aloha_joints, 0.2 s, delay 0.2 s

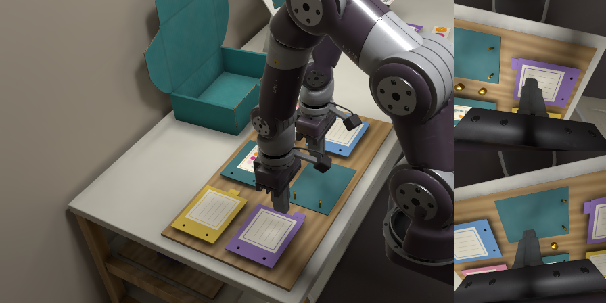R joints -29 23 24 112 -1 21 29, 354 -30 79, 0 0 -100, -1 100 0, 0. L joints -11 17 30 116 2 17 10, 353 132 76, -1 -1 -100, -1 100 -1, 0. Torso joints 691. Base. Camera -53 789 862, 48 -61 -63, -83 -54 -11
[-0.185, 0.295, 0.523, 2.025, 0.028, 0.303, 0.168, 0.00, -0.497, 0.408, 0.412, 1.950, -0.009, 0.372, 0.498, 0.00, 0.691, 0.000, 0.000, 0.000]

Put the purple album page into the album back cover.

[0.095, 0.364, 0.538, 1.967, -0.002, 0.276, -0.083, 0.00, -0.670, 0.592, 0.360, 1.722, 0.004, 0.463, 0.658, 0.00, 0.691, 0.000, 0.000, 0.000]
